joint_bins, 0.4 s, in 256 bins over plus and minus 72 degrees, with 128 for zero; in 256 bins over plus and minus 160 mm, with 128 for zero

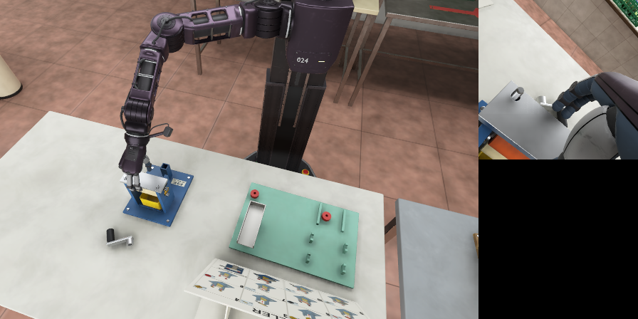R joints 96 71 -117 73 88 -35 16, 536 -485 163, -1 0 -100, 98 -18 -1, 58, tips 13 4 105, 20 74 105, 6 74 105, -8 34 49, -19 34 45. Torso joints 757. Base. Camera 960 -182 860, -60 -3 -80, -9 100 3

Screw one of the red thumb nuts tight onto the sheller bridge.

137 136 130 152 116 118 134 180 128 129 128 128 128 128 128 128 128 128 128 130 128 128 129 129 128 128 128
